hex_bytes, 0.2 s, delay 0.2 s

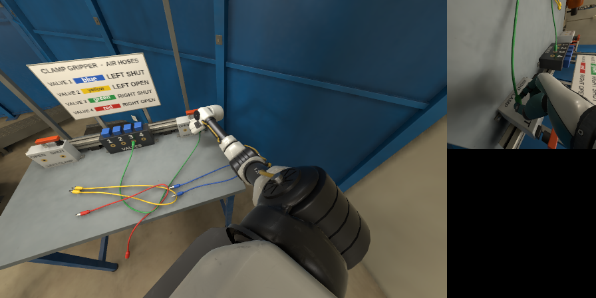R -142 621 681, -6 73 68, -90 25 -36, 2, tips 17 35 124, 15 60 125, 7 45 62, -10 43 56, -22 42 51. Base. Head -48 49. Camera 688, 0 76 65, 100 0 0

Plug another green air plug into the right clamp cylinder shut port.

7FC7FE803800800800FFF800800800800800800800800800800800800800800800800800800800800
